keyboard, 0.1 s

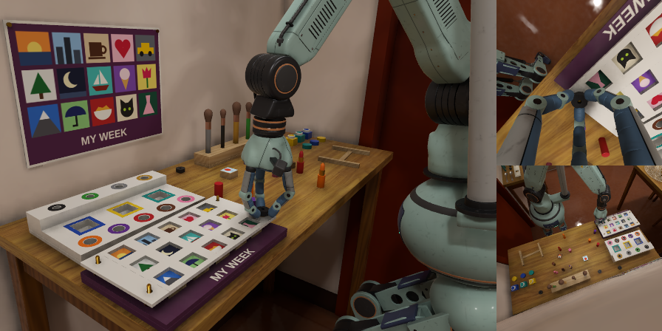R 41 315 659, -1 100 0, -94 -1 34, 20, tips 0 -18 147, 16 8 146, -15 9 147. Base. Camera 370, 1 33 94, 100 -4 0

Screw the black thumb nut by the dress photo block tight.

> e13 x15
